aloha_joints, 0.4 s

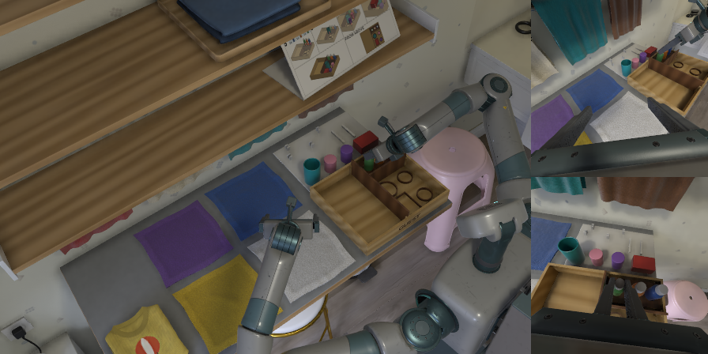R joints 112 40 -90 128 -105 93 -87, 594 -174 123, 60 -7 -80, -11 -99 0, 22. L joints 106 69 -67 126 -77 72 -161, 532 244 230, 51 -50 -70, -70 -71 0, 128. Torso joints 548. Base. Camera -200 830 1588, 52 -36 -78, -66 -75 -8
[1.842, 1.200, -1.166, 2.191, -1.336, 1.265, -2.809, 1.00, 1.952, 0.707, -1.579, 2.236, -1.841, 1.620, -1.519, 0.17, 0.548, 0.000, 0.000, 0.000]

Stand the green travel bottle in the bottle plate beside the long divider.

[1.842, 1.200, -1.167, 2.190, -1.337, 1.265, -2.809, 1.00, 1.944, 0.705, -1.582, 2.236, -1.850, 1.617, -1.516, 0.13, 0.548, 0.000, 0.000, 0.000]
